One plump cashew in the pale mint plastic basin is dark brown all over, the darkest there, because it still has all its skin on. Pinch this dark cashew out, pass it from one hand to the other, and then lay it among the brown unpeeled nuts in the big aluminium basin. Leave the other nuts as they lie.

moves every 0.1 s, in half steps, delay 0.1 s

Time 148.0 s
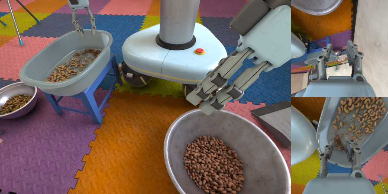C549 R436568409501599490403498475030e446486489 L519545298451587501461480410044e579511368

R502546518
R501520506
L500498500
R500498500
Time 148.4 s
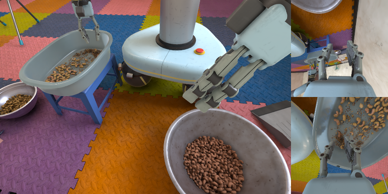C549 R436575412501600493403499475030e452489488 L518545298450587502461480410044e578511369

hold
hold
R500502500 L500502500
R500514502e500510500 L500516502502500500500e502514500
R501530504e498522500 L501534504e502532501
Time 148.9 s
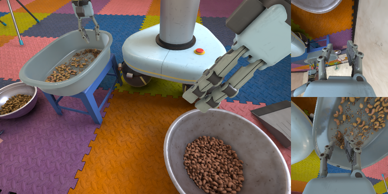C549 R436576412501600493403499475030e452489488 L518545298450587502461480410044e578511369

R501542504e496532499 L501546504e502544501
R500540500500500500500e495534497 L500540500e502546500
R499532496e493528498 L500528498e501540498
R499514494e496516499 L499510496498500500500e501522496
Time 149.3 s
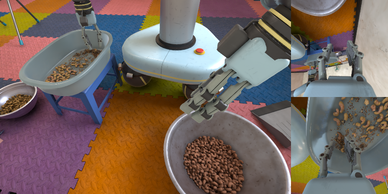C549 R436584413501600494403500475030e452494488 L518555299451587503461481410044e578519369

R499502496498500500500 L499498496
hold
hold
hold
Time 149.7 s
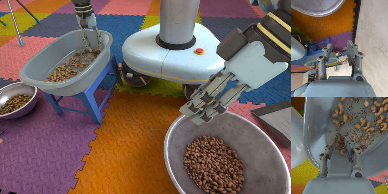C549 R436585412501600493403499475030e451496487 L518555298450587502461480410044e578522368

R501518498500502500500
R501536496
R501542496500502500500
R500540498500502500500
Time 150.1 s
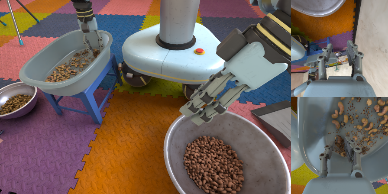C549 R436590411501600493403499476030e453499486 L518555298450587502461480410044e578522368

R500532500
R500520500
R500508500
hold
